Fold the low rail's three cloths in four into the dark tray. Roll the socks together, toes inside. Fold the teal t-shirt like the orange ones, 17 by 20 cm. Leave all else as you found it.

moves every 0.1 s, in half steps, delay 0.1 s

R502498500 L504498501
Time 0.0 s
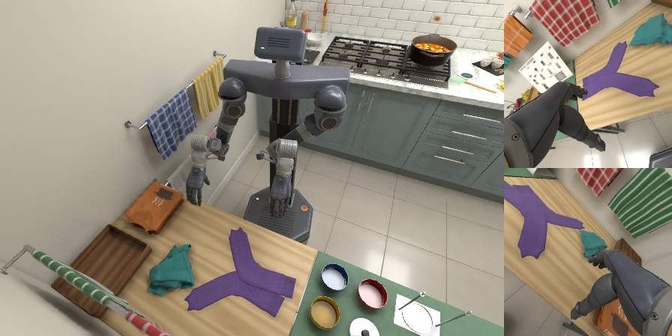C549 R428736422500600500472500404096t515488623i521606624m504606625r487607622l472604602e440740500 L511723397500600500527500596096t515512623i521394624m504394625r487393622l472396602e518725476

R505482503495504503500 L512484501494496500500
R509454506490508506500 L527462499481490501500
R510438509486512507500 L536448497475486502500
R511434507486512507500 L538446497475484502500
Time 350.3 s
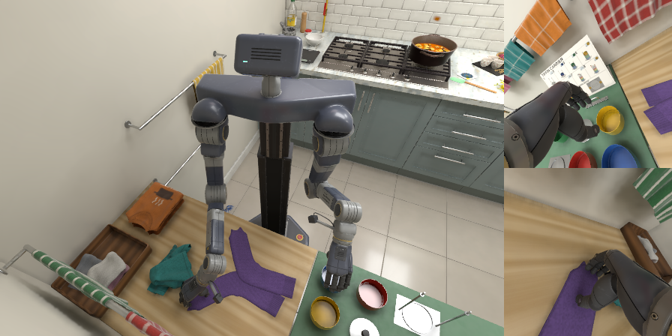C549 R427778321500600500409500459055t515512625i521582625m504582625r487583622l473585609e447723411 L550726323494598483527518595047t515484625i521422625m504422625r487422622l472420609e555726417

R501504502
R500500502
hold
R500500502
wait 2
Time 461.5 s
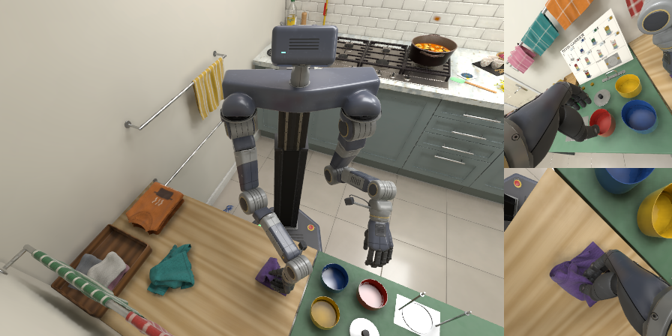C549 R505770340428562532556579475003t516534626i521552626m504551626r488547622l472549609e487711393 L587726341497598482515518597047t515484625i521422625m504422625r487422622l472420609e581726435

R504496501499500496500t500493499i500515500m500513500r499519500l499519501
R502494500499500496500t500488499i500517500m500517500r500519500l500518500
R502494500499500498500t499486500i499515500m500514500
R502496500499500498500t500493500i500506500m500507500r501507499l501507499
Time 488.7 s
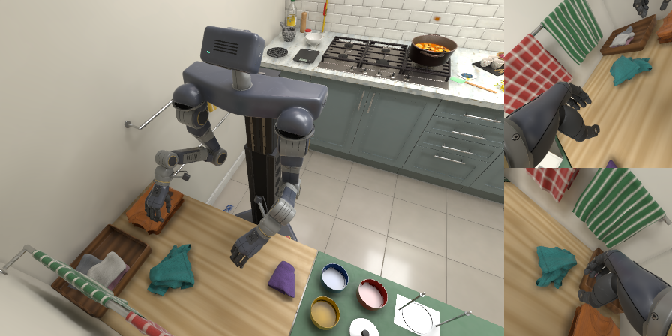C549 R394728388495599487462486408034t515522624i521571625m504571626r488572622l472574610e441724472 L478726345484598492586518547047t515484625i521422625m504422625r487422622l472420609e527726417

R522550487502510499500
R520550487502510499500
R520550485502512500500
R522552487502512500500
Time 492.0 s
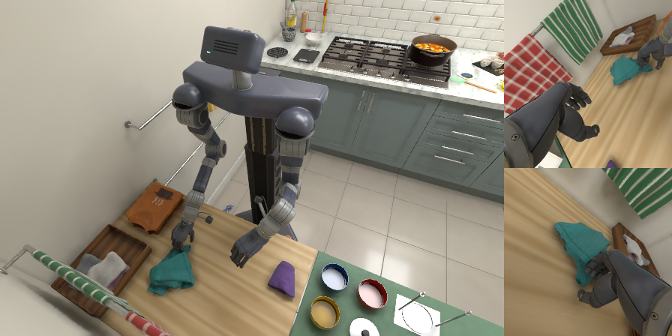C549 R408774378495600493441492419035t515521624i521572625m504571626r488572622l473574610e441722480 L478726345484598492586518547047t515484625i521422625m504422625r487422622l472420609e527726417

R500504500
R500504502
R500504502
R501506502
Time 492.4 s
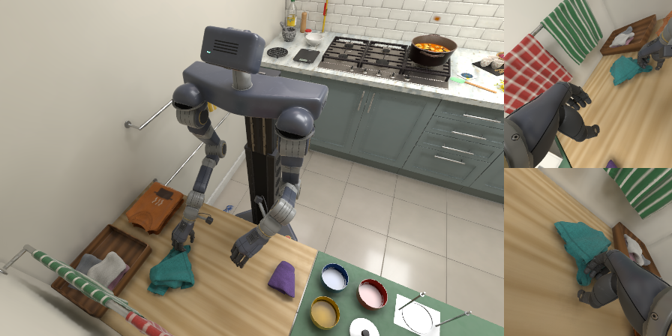C549 R408775378495600493441492419035t515521624i521572625m504571626r488572622l473574610e440722480 L478726345484598492586518547047t515484625i521422625m504422625r487422622l472420609e527726417

R501504502
R500504502
R500504502
R500504500m500501499
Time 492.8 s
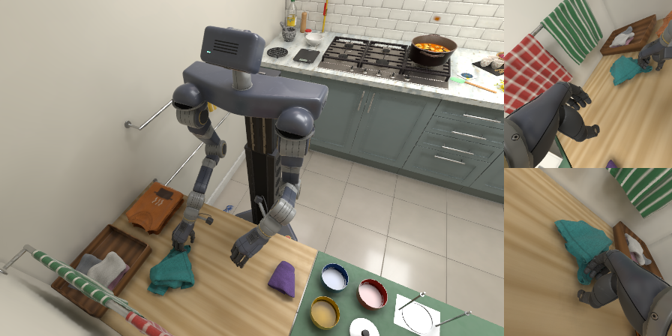C549 R408777378495600493441492419035t515521624i521572625m504571626r488572622l473574610e440722480 L478726345484598492586518547047t515484625i521422625m504422625r487422622l472420609e527726417

R502506500
R501506502
R501506502
R501508502
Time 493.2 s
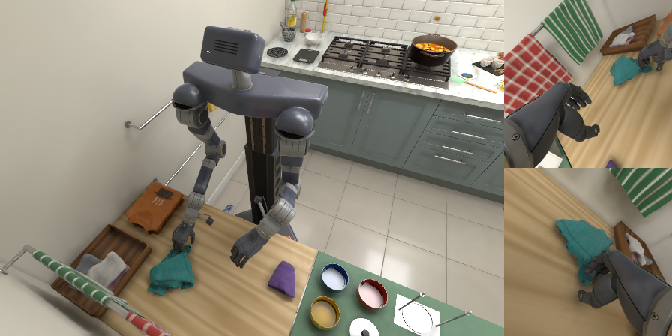C549 R408777378495600493442491419036t515521624i521572625m504572625r488572622l473574610e440722480 L478726345484598492586518547047t515484625i521422625m504422625r487422622l472420609e527726417

R500500502m500500501
Rt501500500
R500500502
hold
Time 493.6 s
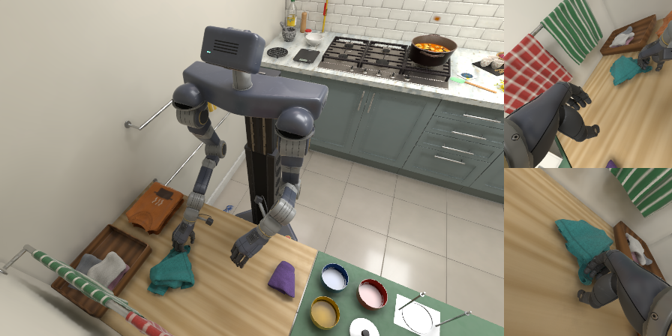C549 R408777378495600493441492419036t515521624i521572625m504572625r488572622l473574610e440722480 L478726345484598492586517547047t515484625i521422625m504422625r487422622l472420609e527726417

hold
hold
Rt500505500i500495500m500495500r500495500l500497500
hold
Ri500495500m500495500r500495500l500497500
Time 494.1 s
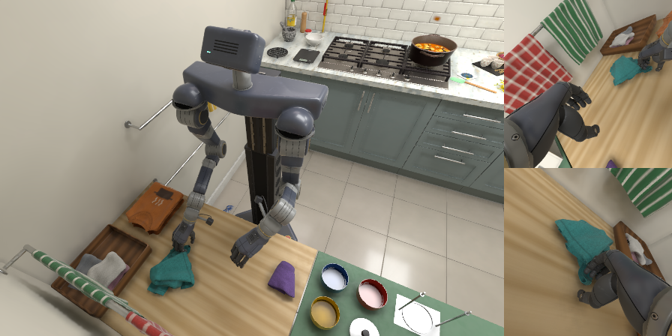C549 R408777378495600493441491419033t515522624i521571625m504571626r488571622l473574610e440722480 L478726345484598492586518547047t515484625i521422625m504422625r487422622l472420609e527726417

Rt500504500i500495500m500495500r500495500l500496500
Ri500495500m500495500r500495500l500496500
Rt500504500i500494500m500494500r500495500l500495500
R501500502t499504500i500494500m500494500r500495500l500495500
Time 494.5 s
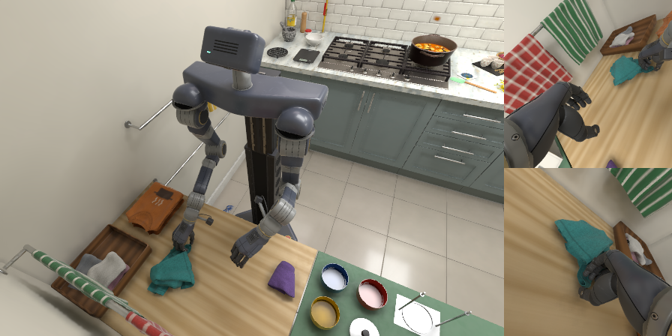C549 R408777378495600493441491419021t516528624i521564626m504565626r488564622l473569610e440722480 L478726345484598492586518547047t515484625i521422625m504422625r487422622l472420609e527726417

Ri500494500m500494500r500495500l500494500
R501502502t500504500i500494500m500494500r500495500l500494500
Rt500504500i500494500m500494500r500495500l500494500
Rt500504500i500494499m500494499r500495500l500494500
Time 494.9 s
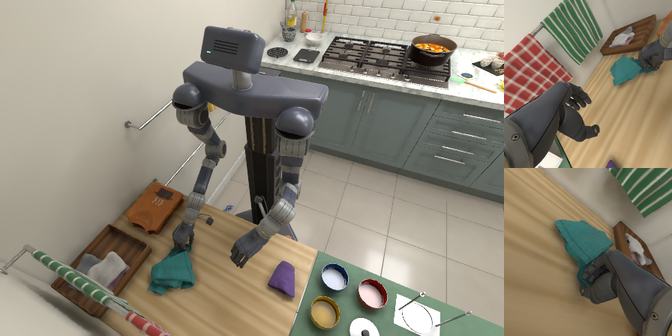C549 R408777378495600493441491419010t515532624i521557626m504558626r488558622l473562610e440722480 L478726345484598492586518547047t515484625i521422625m504422625r487422622l472420609e527726417

R501504502t500504500i500493499m500494500r500495500l500494499
Rt500505500i500494499m500495500r500494500l500494499
R501502502t500505500i500495499m500495500r500494500l500494500
Rt500507500m500497500
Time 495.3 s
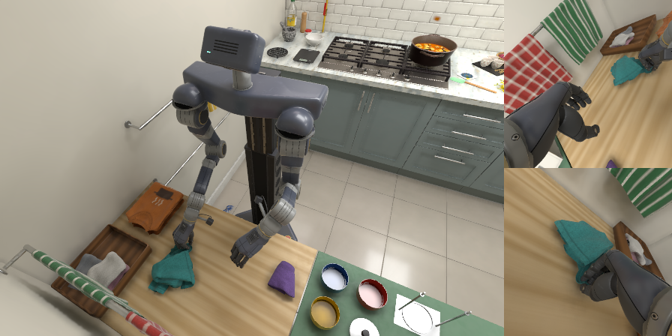C549 R408777378495600493442491419001t515535625i521551626m504551626r487551622l472554609e440722480 L478726345484598492586518547047t515484625i521422625m504422625r487422622l472420609e527726417

Rt500505499m500499500l500497500
Rt501517494i499490496m501495498
R501502504t503527488i498484493m501492496
Rt504533485i497481491m501490495
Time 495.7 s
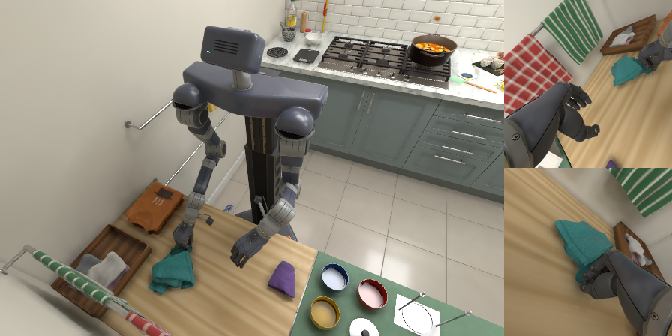C549 R408777378495600493442491419000t515536626i522550626m504550626r487547622l472549609e440722480 L478726345484598492586518547047t515484625i521422625m504422625r487422622l472420609e527726417

hold
R501504502
hold
hold
hold
R500502502
hold
hold
R501502502
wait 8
R501492504
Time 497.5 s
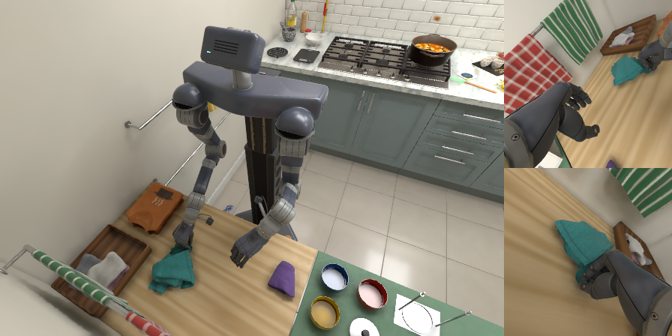C549 R408777378495600493442491419000t515538625i523550626m504549625r487547622l472549609e440722480 L478726345484598492586518547047t515484625i521422625m504422625r487422622l472420609e527726417

R501486504
R499482504
R499480504
R501480504
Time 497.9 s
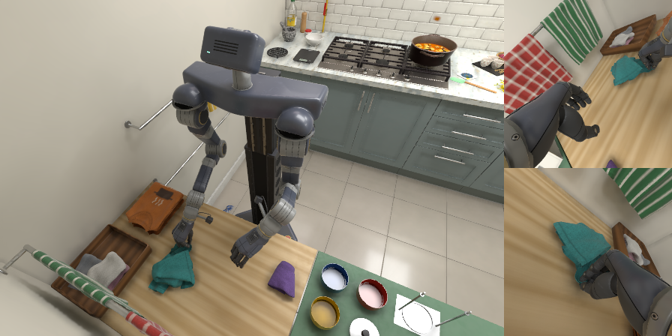C549 R408774378495600493441492419000t515538625i523550626m504549625r487547622l472549609e441722480 L478726345484598492586518547047t515484625i521422625m504422625r487422622l472420609e527726417

R501478504
R503472505
R505466503498498501500
R505464503498496501500
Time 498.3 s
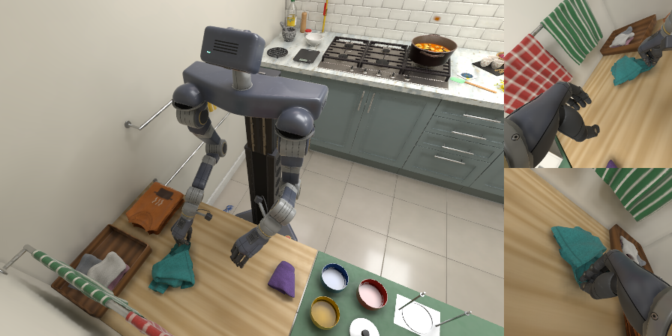C549 R408769379495600493442491419000t515538625i523550626m504549625r487547622l472549609e441722481 L478726345484598492586518547047t515484625i521422625m504422625r487422622l472420609e527726417

R505462505498496501500
R505462503498496501500
R505462503498496501500
R505462505498496501500
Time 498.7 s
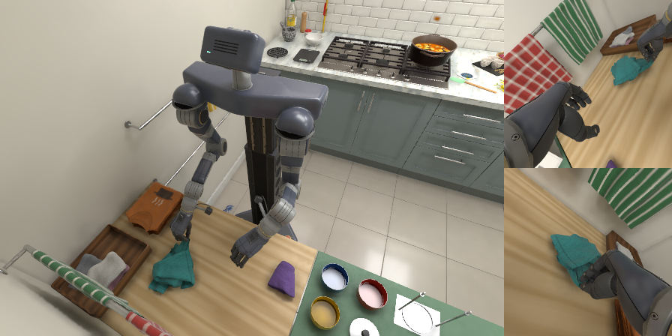C549 R409761379494599491444489418000t515538625i523550626m504549625r487547622l472549609e441721483 L478726345484598492586518547047t515484625i521422625m504422625r487422622l472420609e527726417

R505462505
R507462506498496501500
R507462506
R505462505498496501500
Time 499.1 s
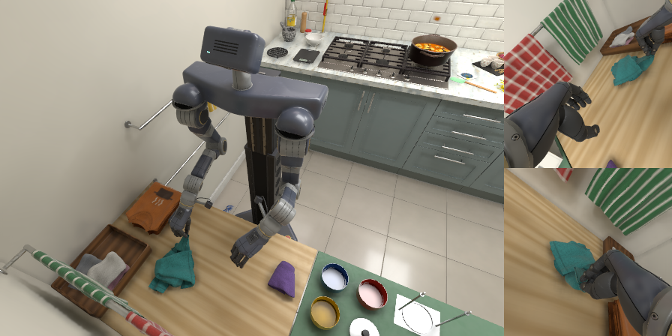C549 R410752380493599489447487416000t515538625i523550626m504549625r487547622l472549609e441721484 L478726345484598492586518547047t515484625i521422625m504422625r487422622l472420609e527726417

R505464503
R503480503500498500500
hold
hold
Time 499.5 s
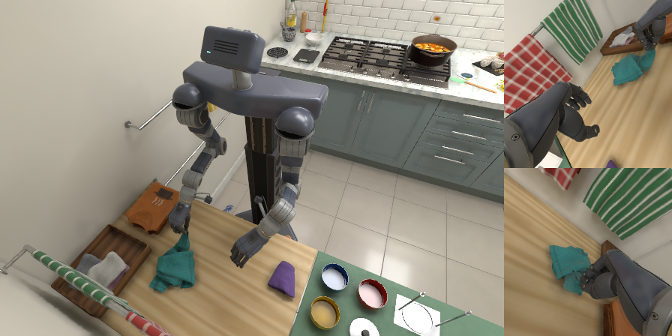C549 R411746380493599488449486415000t515538625i523550626m504549625r487547622l472549609e441721483 L478726345484598492586518547047t515484625i521422625m504422625r487422622l472420609e527726417

hold
R501498502
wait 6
R505472497495496503500
R508444492491492504500
R509436490490490506500
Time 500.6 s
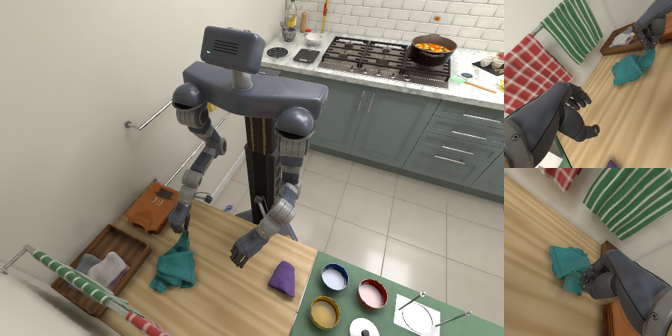C549 R411744380492599487450485415000t515538625i523550626m504549625r487547622l472549609e441721483 L478726345484598492586518547047t515484625i521422625m504422625r487422622l472420609e527726417

R509436490490492506500
R509436490489492503500
R509436490491490504500
R509436490490490506500
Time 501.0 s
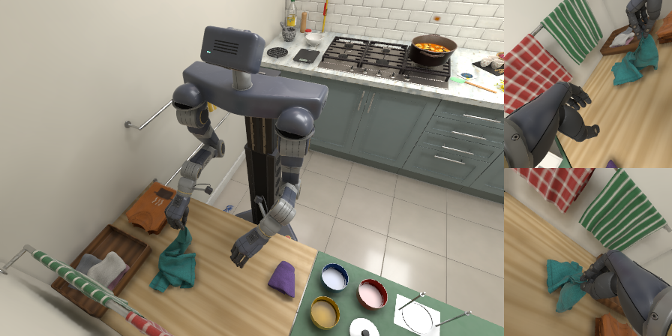C549 R413730377490597478456476413000t515538625i523550626m504548625r487547622l472549609e439722480 L478726345484598492586518547047t515484625i521422625m504422625r487422622l472420609e527726417

R511436490490492506500
R511436490490492506500
R509436490488490505500
R506438491487490503500
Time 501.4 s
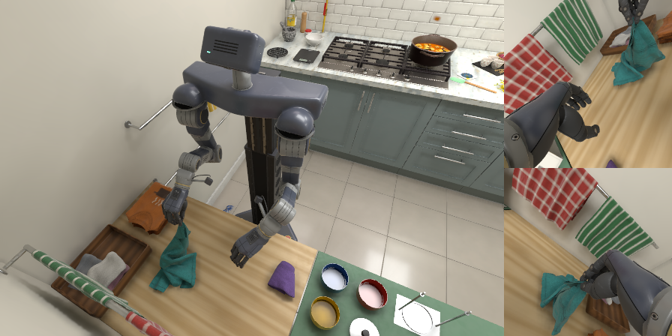C549 R415715374487595471463468413000t515538625i523550626m504548625r487547622l472549609e435724472 L478726345484598492586518547047t515484625i521422625m504422625r487422622l472420609e527726417

R506438491486492505500
R504438493484492504500
R504438493484490504500
R504438493484490504500
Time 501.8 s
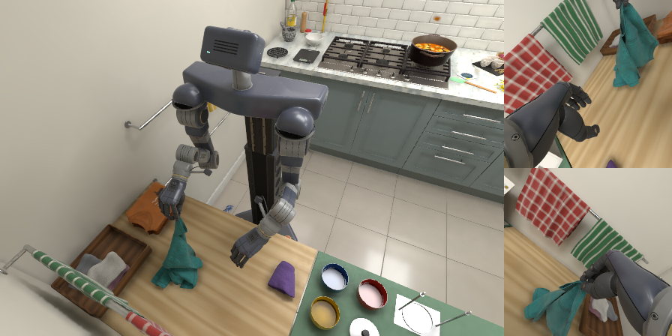C549 R416701371487591460471458414000t515538625i523550626m504548625r487547622l472549609e432726464 L478726345484598492586518547047t515484625i521422625m504422625r487422622l472420609e527726417

R506438493484492504500
R506438493484492504500
R504438493484490504500
R504438493484490504500
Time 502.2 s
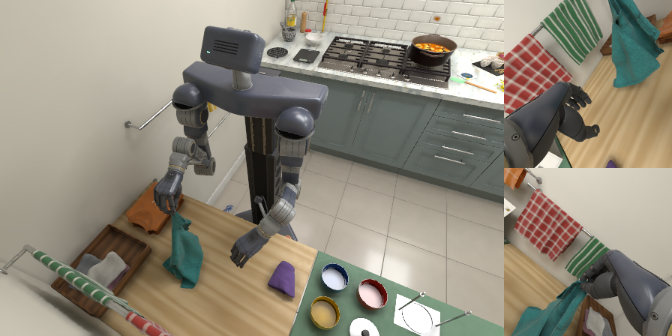C549 R417688369487585449478447418000t515538625i523550626m504548625r487547622l472549609e428726453 L478726345484598492586518547047t515484625i521422625m504422625r487422622l472420609e527726417

R504442493484492504500
R503464497489496503500
hold
hold
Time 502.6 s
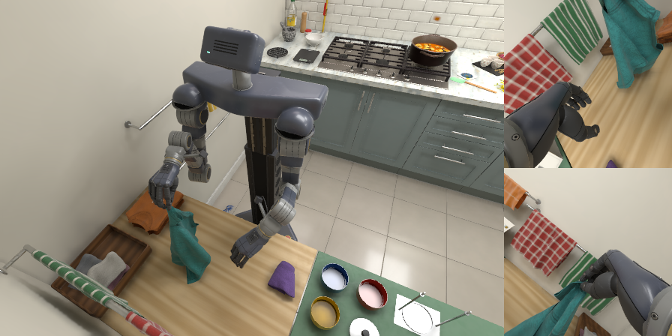C549 R418676366488579439485438423000t515538625i523550626m504548625r487547622l472549609e424725444 L478726345484598492586518547047t515484625i521422625m504422625r487422622l472420609e527726417

hold
R501498502
hold
R501494502e499494498 L500494502
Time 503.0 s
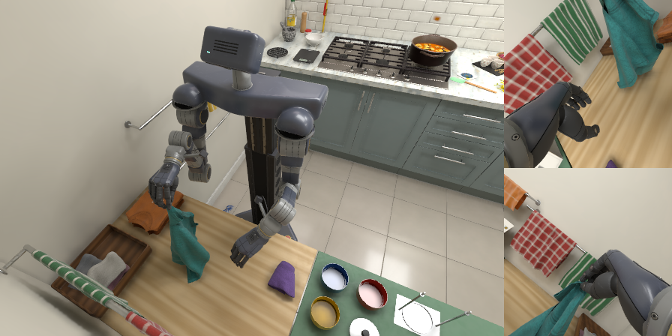C549 R418676367488578439485438423000t515538625i523550626m504548625r487547622l472549609e424725444 L478726345484598492586518547047t515484625i521422625m504422625r487422622l472420609e527726417

R501482502e499482498 L501482502e500484498
R500470502e500470500 L501470502e500470500
R501460502e497460495 L501460502e499462498
R501450502e492456482 L501450502e498460491
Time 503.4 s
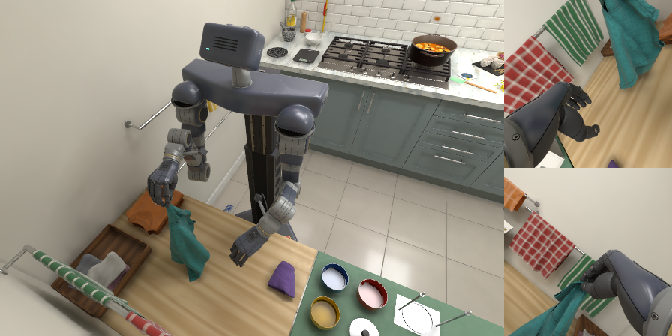C549 R418672366488578439485438423000t515538625i523550626m504548625r487547622l472549609e424721443 L478722345484598492586518547047t515484625i521422625m504422625r487422622l472420609e527722417

R500450502e494456482 L500450502e498460491
R500458502e500458494 L500458500e499460496
R501462502e500460500 L502460500e500460500
R501460502e498460500 L501460502e500460500
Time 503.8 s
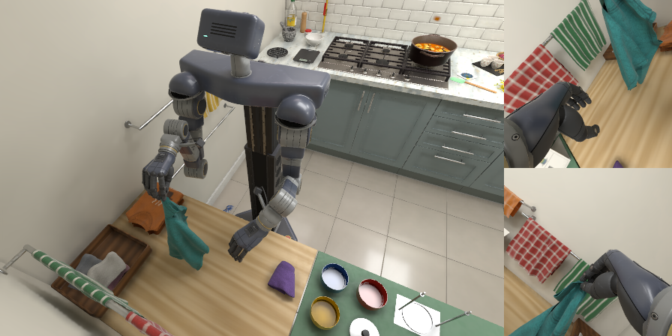C549 R418662366488578439485438423000t515538625i523550626m504548625r487547622l472549609e423711440 L478712345485598492586518547047t515484625i521422625m504422625r487422622l472420609e526714416

R501460504e501462502 L501462502e500460502
R501460504e501462502 L501462502e500460500
R501460502e500460500 L500460502e500460500
R501460502e500460500 L500460502e500460500
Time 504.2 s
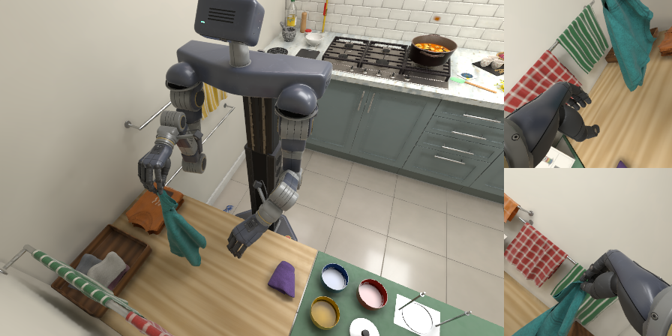C549 R418653367488578439485438423000t515538625i523550626m504548625r487547622l472549609e423703440 L478703345484598492586518547047t515484625i521422625m504422625r487422622l472420609e526705416

R501460502e499460498 L501458502e500460498
R501462502e500462500 L501462502e500462500
R501462502e501462502 L500464502e500462500
R501462502e500462500 L500462502e500460500
